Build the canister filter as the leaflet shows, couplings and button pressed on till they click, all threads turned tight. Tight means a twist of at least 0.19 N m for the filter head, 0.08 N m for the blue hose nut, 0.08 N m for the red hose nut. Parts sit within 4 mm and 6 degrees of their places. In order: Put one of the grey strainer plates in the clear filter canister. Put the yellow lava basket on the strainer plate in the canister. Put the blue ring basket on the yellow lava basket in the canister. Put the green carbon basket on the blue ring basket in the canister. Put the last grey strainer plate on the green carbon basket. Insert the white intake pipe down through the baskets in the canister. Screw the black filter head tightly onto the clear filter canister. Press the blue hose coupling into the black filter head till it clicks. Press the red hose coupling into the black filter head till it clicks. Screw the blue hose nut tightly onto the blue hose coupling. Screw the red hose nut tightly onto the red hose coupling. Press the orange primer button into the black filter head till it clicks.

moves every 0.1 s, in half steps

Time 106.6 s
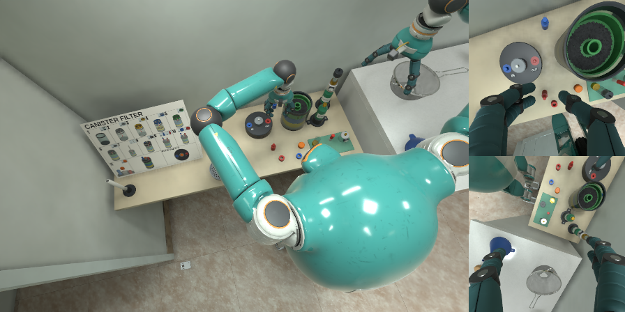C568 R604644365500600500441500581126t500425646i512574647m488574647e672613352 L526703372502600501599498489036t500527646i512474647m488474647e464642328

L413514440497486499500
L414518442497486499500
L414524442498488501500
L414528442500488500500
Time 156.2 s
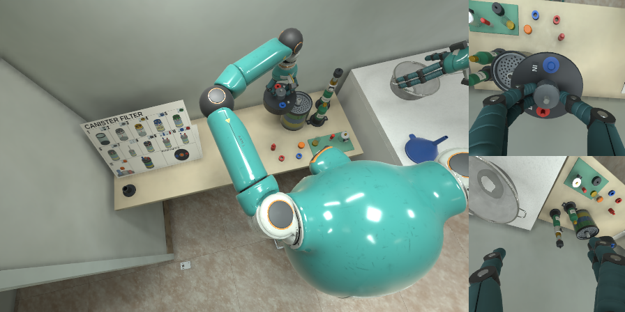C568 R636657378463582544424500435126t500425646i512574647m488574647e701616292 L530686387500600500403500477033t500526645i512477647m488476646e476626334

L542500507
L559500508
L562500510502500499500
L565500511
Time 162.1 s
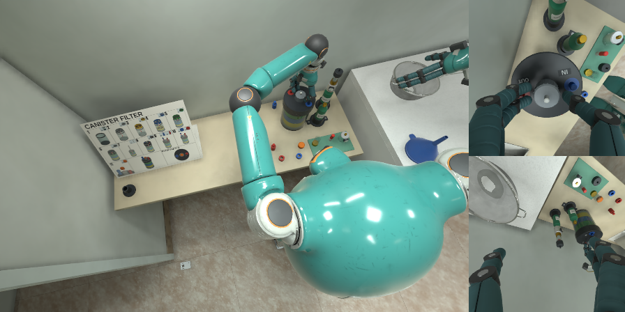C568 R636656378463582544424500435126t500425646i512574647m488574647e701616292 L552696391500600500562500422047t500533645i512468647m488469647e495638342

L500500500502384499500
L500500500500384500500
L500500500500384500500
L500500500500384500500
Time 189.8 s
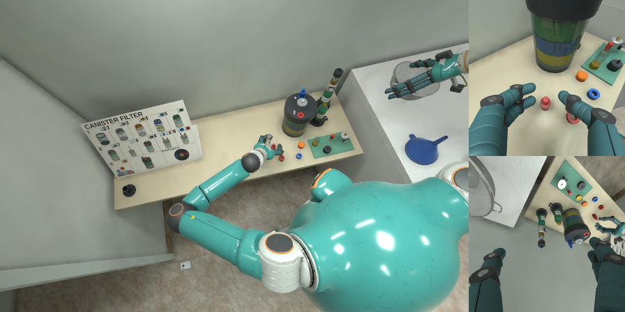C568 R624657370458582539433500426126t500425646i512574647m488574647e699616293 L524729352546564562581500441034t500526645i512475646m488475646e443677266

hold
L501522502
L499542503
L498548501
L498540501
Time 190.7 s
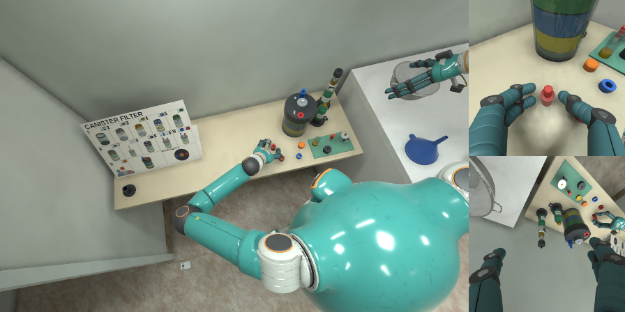C568 R624657370458582539433500426126t500425646i512574647m488574647e699616293 L524741352546564562581500441034t500526645i512475646m488475646e446684265

hold
L500500500
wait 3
L502502499t500496500i500504500m500504500
L501506497
Li500504500m500504500
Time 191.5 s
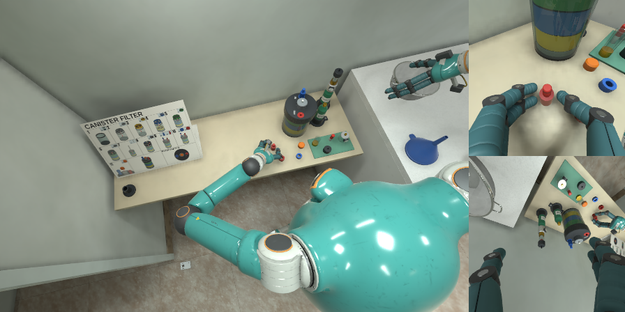C568 R624657370458582539433500426126t500425646i512574647m488574647e699616293 L524742352545564562581500441028t500523645i512478646m488478646e446684265

Lt500496500i500504500m500504500
Lt500496500i500504500m500504500
Li500504500m500504500
Lt500496500i500504500m500504500
Lt500496500i500504500m500504500
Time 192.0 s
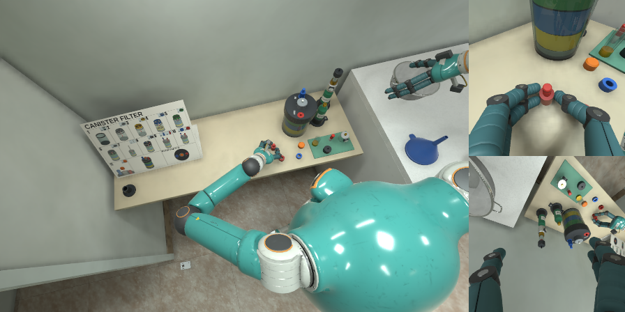C568 R624657370458582539433500426126t500425646i512574647m488574647e699616293 L524742352546564562581500441019t500519645i512483646m488483646e446684265

Lt500501500i500504500m500504500
Lt500494498i500504499m500505499
L500496500t500478490i500516493m500516493e498492505
L503482501t500465479i500525487m500525487
L508462503500498500500t500463476i500528485m500529484
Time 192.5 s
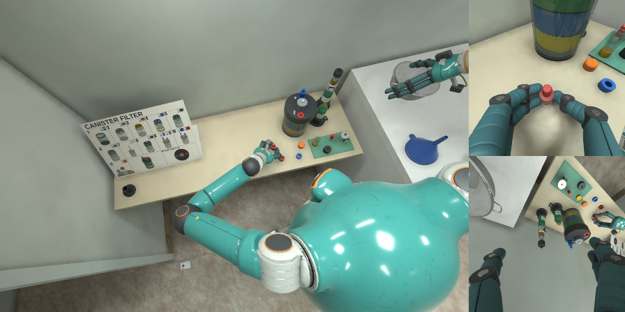C568 R624657370458582539433500426126t500425646i512574647m488574647e699616293 L524740352545564562581500441014t500516644i512485646m488485646e446683265

L519442505500492500500i500529485m500530484
L531428507498486501500t500465478
L539420510499484503500
L541414511501484502500
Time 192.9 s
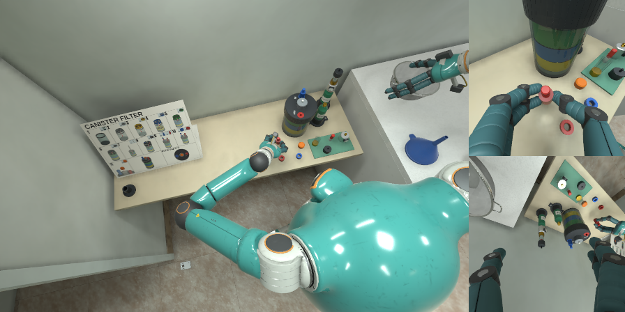C568 R624657370458582539433500426126t500425646i512574647m488574647e699616293 L530726354539564566586500448013t500515644i512485646m488485646e447683270

L541414511500482500500e527492556
L542412513500482500500
L544414513500482500500
L541414511500482500500
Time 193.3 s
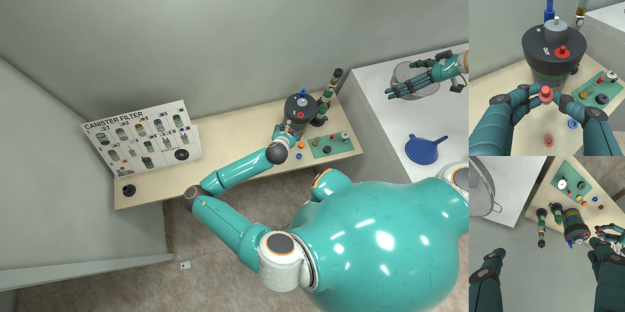C568 R624657370458582539433500426126t500425646i512574647m488574647e699616293 L539707356531564570592500460013t500515644i512485646m488485646e454680283

L539422510500484500500
L532430511503486501500
L525446507503488501500
L519462503500492500500
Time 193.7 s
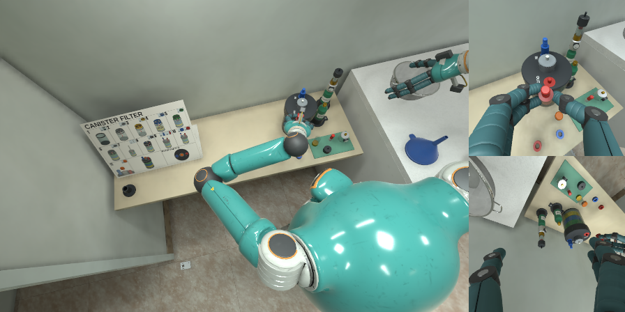C568 R624657370458582539433500426126t500425646i512574647m488574647e699616293 L546691359523564574596500471013t500515644i512485646m488485646e463675296

L510482503
hold
hold
hold
L500500500
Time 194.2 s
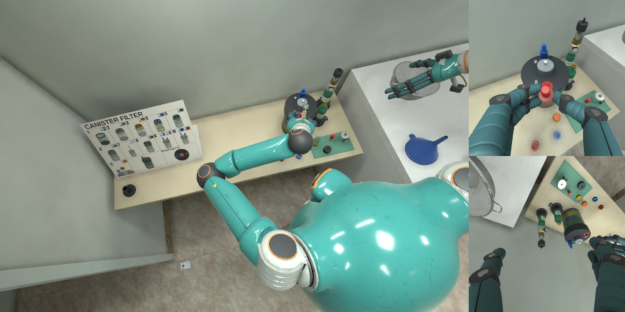C568 R624657370458582539433500426126t500425646i512574647m488574647e699616293 L547689359522564574596500472013t500515644i512485646m488485646e465674298

hold
hold
L506504519497500503500
L513510538492500507500
L518512545489500509500
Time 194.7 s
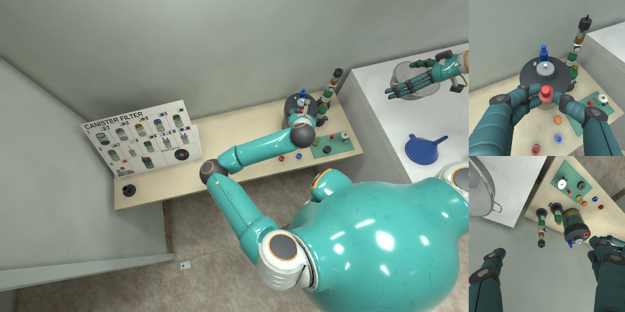C568 R624657370458582539433500426126t500425646i512574647m488574647e699616293 L549691364520567571596502472013t500515644i512485646m488485646e468673300

L516512541489500509500
L509512529491500506500
L503514514
L500514504t500466479m500531483
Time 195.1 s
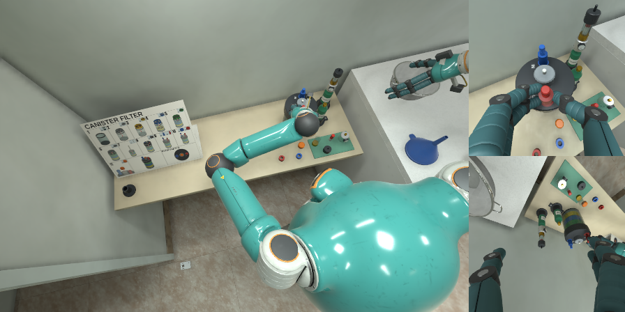C568 R624657370458582539433500426126t500425646i512574647m488574647e699616293 L550694369517572567596504472013t500515644i512485646m488485646e473671304

L501514502
L502516499
L499522498
L497530499
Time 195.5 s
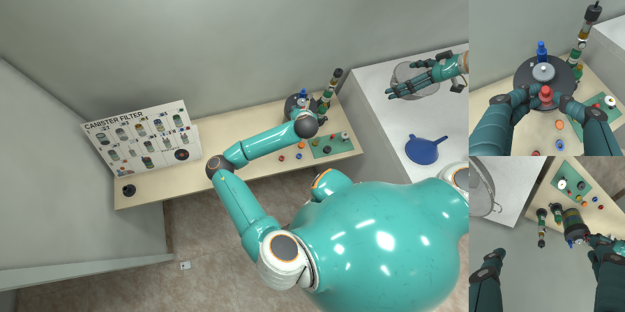C568 R624657370458582539433500426126t500425646i512574647m488574647e699616293 L551696369518571568596504472013t500515644i512485646m488485646e473672304

L497532499
L497540497
L497544497t500465478m500530485
L497540497
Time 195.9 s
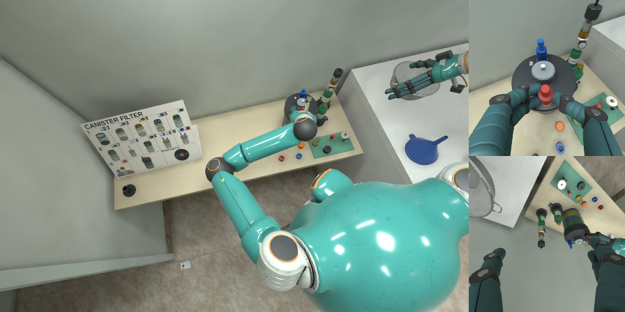C568 R624657370458582539433500426126t500425646i512574647m488574647e699616293 L551697369518569570596504472012t500514643i512485646m488485646e472674303

hold
L495538498
L495536498
L495526498
L496514500
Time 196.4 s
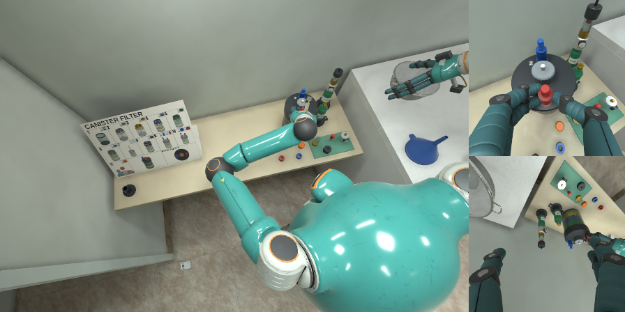C568 R624657370458582539433500426126t500425646i512574647m488574647e699616293 L551697369518570569596503472012t500514643i512485646m488485646e472674303

L498504501
L498494501
L498494501
hold
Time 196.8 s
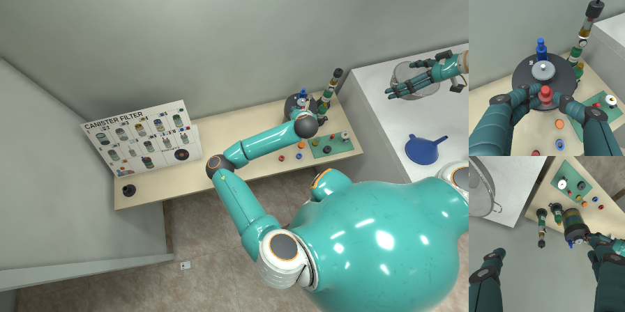C568 R624657370458582539433500426126t500425646i512574647m488574647e699616293 L551697369517572567596503472012t500515643i512485646m488485646e473673304

hold
hold
hold
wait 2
L499498498500500500500t500481491i500516493m500516493
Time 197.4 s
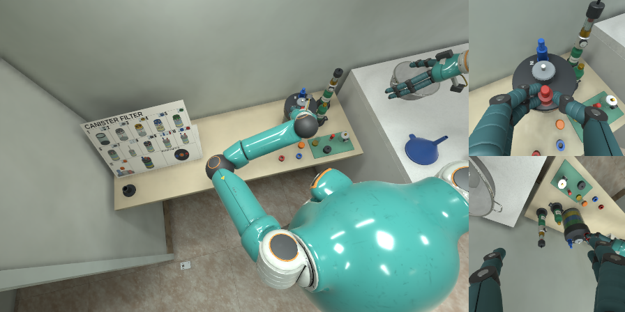C568 R624656370458582539433500426126t500425646i512574647m488574647e699616293 L551697369517572567596504472013t500515643i512485646m488485646e473672304

L499500498t500501500i500501500m500501500
Lt500501500i500499500m500499500
Lt500502500i500497500m500497500
Lm500498500
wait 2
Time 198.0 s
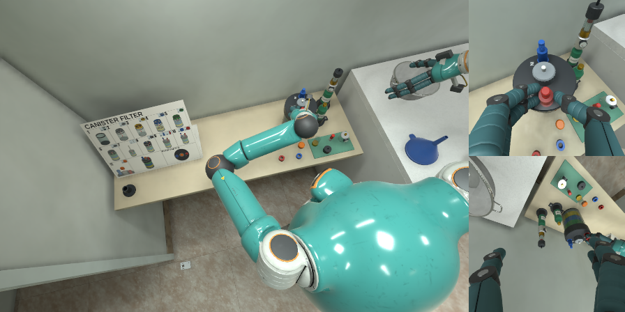C568 R624657370458582539433500426126t500425646i512574647m488574647e699616293 L551696369517572568596504472019t500518644i512482646m488482647e473672304

hold
Lt500500499
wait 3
R480508497497502499500t500504500i500496500m500496500 L500478500
R457516494494502496500t500512500i500488500m500488500 L496454500
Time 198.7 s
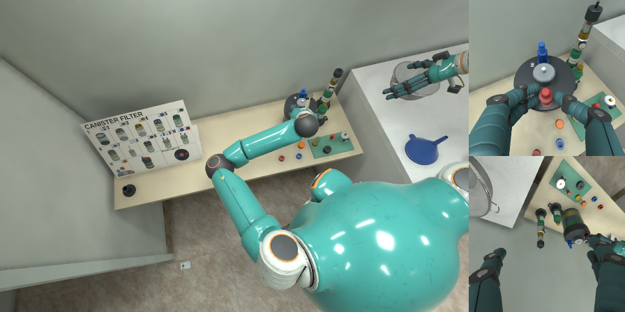C568 R621658370458583538432500426126t500427646i512571647m488571647e699616294 L551693369517572568596504472020t500518643i512482646m488482647e473671304

R434526490491504493500 L471438499500498500500
R418536488488506492500t500510499i500489499m500489499 L445436496502496499500t500500501i500499500m500498500
R407542483485506491500t500507499i500490499m500490499 L423438496503494497500t500501502
R406548482485506489500t500506500i500489500m500489500 L412442495503494497500t500502502i500498500
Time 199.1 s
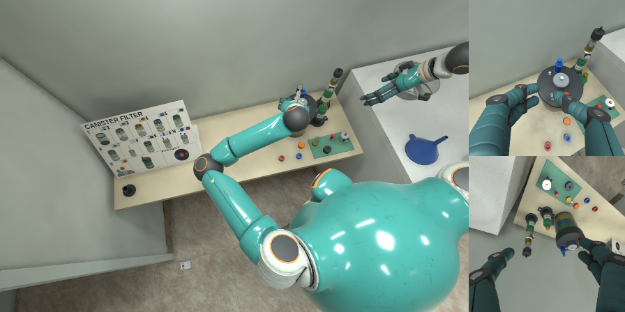C568 R604666367466588532429498429098t500440645i512556646m488556646e693619314 L537680368516570569597503475021t500519644i512481646m488480647e465664301

R409554478487506490500t500506500i500488500m500488500 L409444493503494497500t500502501
R415560476487506490500t500506500i500487500m500487500e429526602 L409444493503494497500t500502501e444478451
R423566475485506491500t500508500i500488500m500488500e422524590 L407444494503494497500
R427570473485506491500t500508500i500488500m500488500 L407444494503494497500
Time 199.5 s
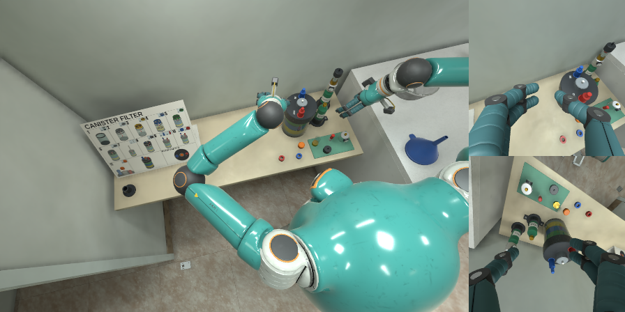C568 R586679361474594524426496433076t500448645i512542646m488542646e677625337 L517667367514568572598501480024t500521645i512480646m488480647e452658291

R430576472487506488500t500509500i500488500m500488500 L414446496501494497500t500501500
R437580472487506488500t500509500i500488500m500488500 L421450497501494497500
R443582471487508490500t500509500i500488500m500488500 L438462497501496497500
R449586469487508490500t500509500i500495500m500495500 L458474497502496499500
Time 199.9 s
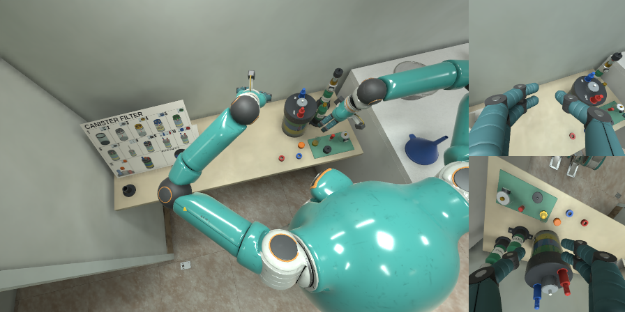C568 R573697355483597516422497437052t500459646i512528647m488528647e659634351 L502658366513567573599499483025t500522645i512480646m488480647e444653281

R451588468487506490500t500512500i500495500m500495500 L478486498502498499500
R453588469489506489500t500512500i500497500m500497500
R453590469488506487500t500508500i500499500m500499500
R452588467489506489500t500504499i500494499m500494499
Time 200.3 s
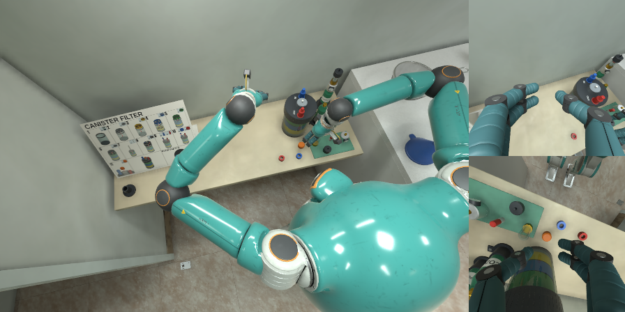C568 R562717348493599507419498441038t500470646i512525647m488525647e641647357 L500656366513567573599499484025t500522645i512480646m488480647e443652279

R456584470489508489500t500503500i500499500m500499500e428550508
R461574473490506491500t500506499i500496499m500496499e434544503
R470558478493504492500t500514497i500491498m500491498
R479542485494504496500t500502500i500499500m500499500
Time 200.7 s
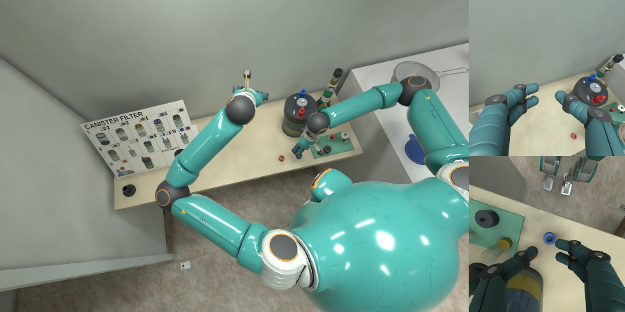C568 R555731342500600501417500445022t500479644i512519645m488519645e627657358 L500657366513567573599499484025t500522645i512480646m488480647e443652279

R489520494497502499500t500498501i500504501m500504501
Rt500494502
R500500500i500504501m500504501
hold
hold
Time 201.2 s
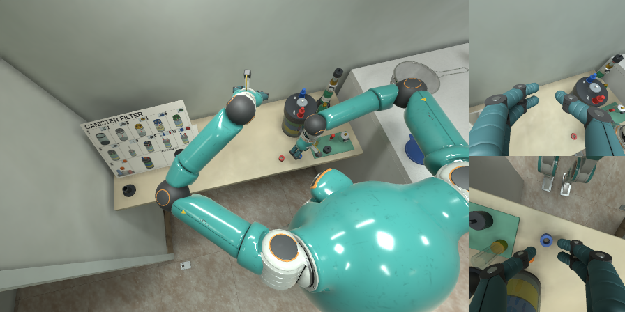C568 R554733342500600500416500445032t500475646i512524647m488524647e625659358 L500657366513567573599499484025t500522645i512480646m488480647e443652279

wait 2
R500518500
R502536499
R502542499
R500534500
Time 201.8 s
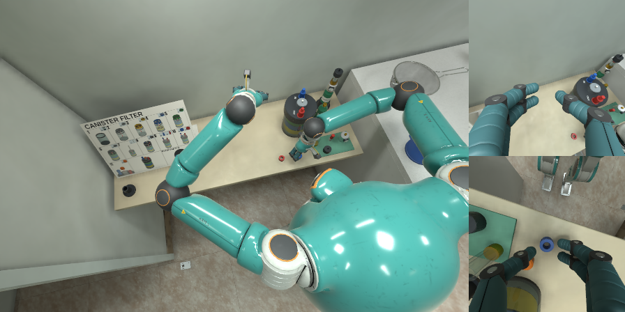C568 R554739342500600500416500445032t500475646i512524647m488524647e625663357 L500657366513567573599499484025t500522645i512480646m488480647e443652279

R500526500
R500518500
R500510500
hold
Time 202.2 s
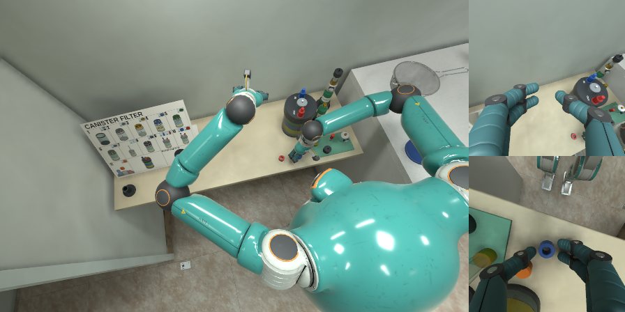C568 R554743342500600500416500445032t500475646i512524647m488524647e624665357 L500656366513567573599499483025t500522645i512480646m488480647e443652279

hold
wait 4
R502504499t500505500i500495500m500495500
R502506499
Rt500505500i500495500m500495500
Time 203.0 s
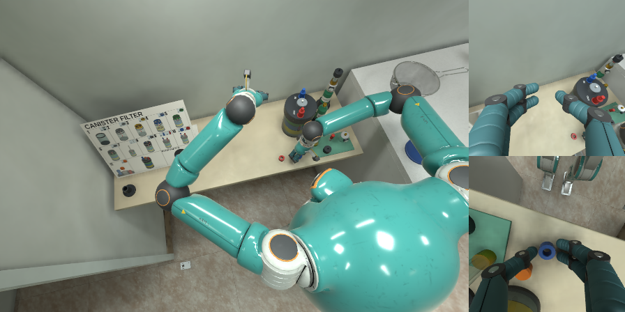C568 R554744341500600500416500445026t500478646i512521647m488521647e625665356 L500657366513567573599499484025t500522645i512480646m488480647e443652279

Rt500505500i500495500m500495500
R499500498t500505500i500495500m500495500
Rt500505500i500495500m500495500
Rt500500499i500494500m500499500
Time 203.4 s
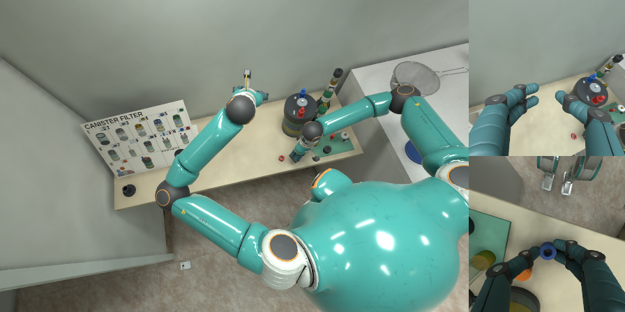C568 R554744341500600500416500445019t500482646i512517647m488518647e625665356 L500656366513567573599499484025t500522645i512480646m488480647e443652279

Rt500508497i500494498m500493498
Rt500517493i500489495m500487495
Rt500520491i500488494m500485494
R501498502t500516494i500490496m500488496
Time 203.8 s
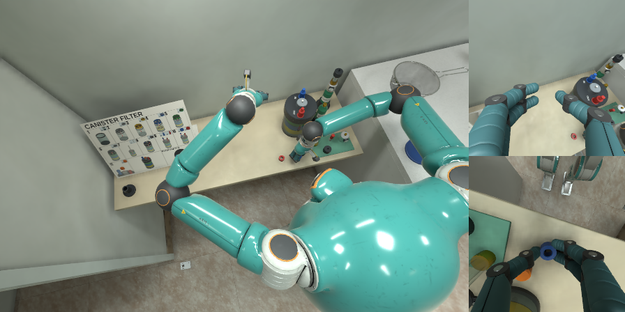C568 R554744341500600500416500445015t500483645i512515646m488517647e625666356 L500657366513567573599499484025t500522645i512480646m488480647e443652279

R501480502500496500500m500488495
R500456504500490500500
R500432511500474500500t500515494i500490496m500487495
R500416517500458500500
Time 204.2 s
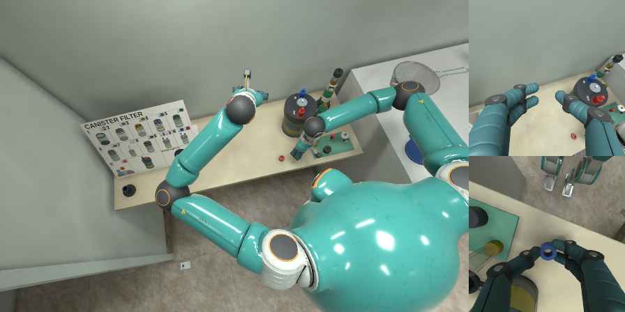C568 R554735342500600500422500438015t500483645i512515646m488517647e625660358 L500656366513567573599499483025t500522645i512480646m488480647e443652279

R499406520500446500500t500516493i500489496
R499402520500442500500m500486495
R499400520500442500500t500517493e505430502
R500400522500442500500i500488495m500486494
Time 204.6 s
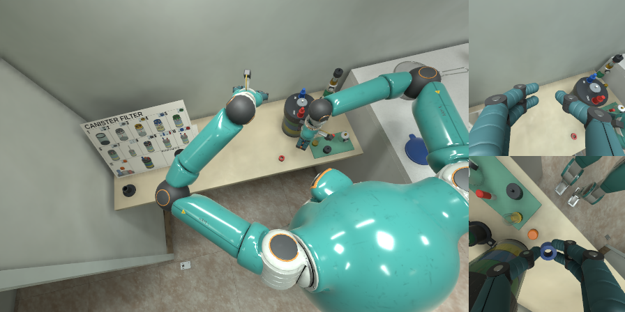C568 R554714347499600500454500411015t500483645i512515646m488517647e627646359 L500657366513567573599499484025t500522645i512480646m488480647e443652279

R500400526500442500500t500517492m500485494
R499406529499442498500t500518492
R498406538502442499500i500487495
R497410546502442499500m500484494
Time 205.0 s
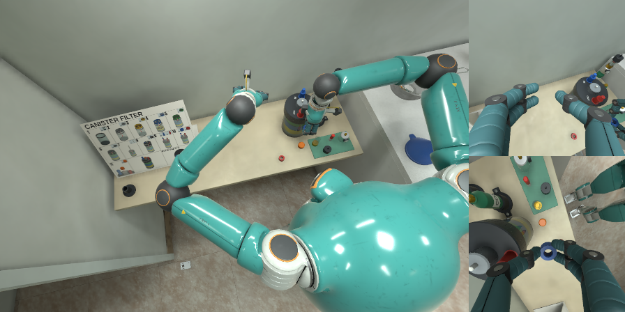C568 R554693353500600500496500400015t500484645i512515646m488517647e628635358 L500657366513567573599499484025t500522645i512480646m488480647e443652279

R498426564500442500500
R498446581500440500500t500520491i500486494m500483493
R498474591500440500500
R496492598502442499500e478500500
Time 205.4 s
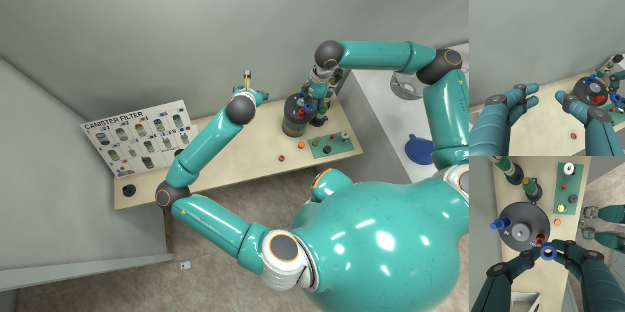C568 R554681369500600499538499408015t500484645i512515646m488517647e627631358 L500657366513567573599499484025t500522645i512480646m488480647e443652279

R496500597502446499500e473502502
R496500586503450501500e470502501
R498502565503460501500
R500498548503472501500
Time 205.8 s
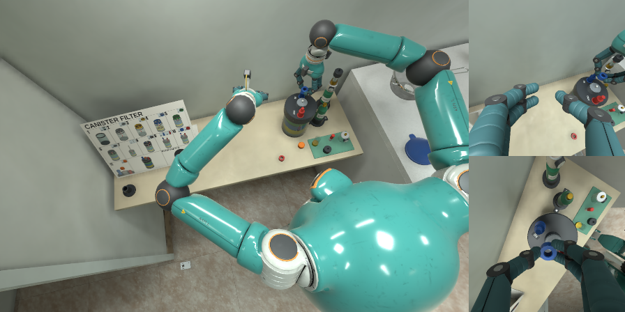C568 R553681388500600499568500427015t500484645i512515646m488517647e621632358 L500656366513567574599499484025t500522645i512480646m488480647e443652279

R499502524
R499502507502496499500
hold
hold
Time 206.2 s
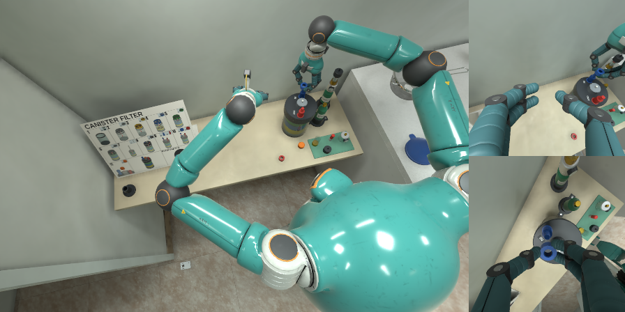C568 R553681391500600500573500431015t500484645i512515646m488517647e619632358 L500657366513567573599499484025t500522645i512480646m488480647e443652279

hold
hold
hold
R508514510496500500500
R513528516494500500500
